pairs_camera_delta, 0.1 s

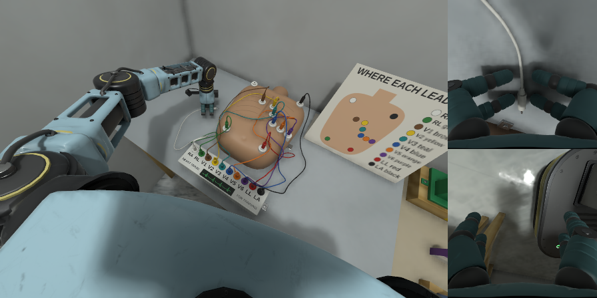R 240 664 700, -2 51 86, -96 -25 13, 112, tips 19 -66 131, 19 66 131, -19 66 131, -19 -66 131. L -75 -190 764, -2 46 89, -1 -89 46, 21, tips 19 18 109, 19 -19 109, -19 -18 109, -19 18 109. Base. Head 20 62. Camera 1359, 0 -47 -88

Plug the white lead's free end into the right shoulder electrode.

R: thumb thumb_x=+0 thumb_y=+0 thumb_z=+0 index index_x=+0 index_y=+0 index_z=+0 middle middle_x=+0 middle_y=+0 middle_z=+0 ring ring_x=+0 ring_y=+0 ring_z=+0 | L: position x=+0 y=+3 z=+4 rotation rx=+0.1 ry=+0.0 rz=+0.0 grip=+1 thumb thumb_x=+0 thumb_y=+0 thumb_z=+0 index index_x=+0 index_y=+0 index_z=+0 middle middle_x=+0 middle_y=+0 middle_z=+0 ring ring_x=+0 ring_y=+0 ring_z=+0 | base forward=+0 left=+0 turn_left=+0.0 | head pan=-0.1 tilt=+0.0
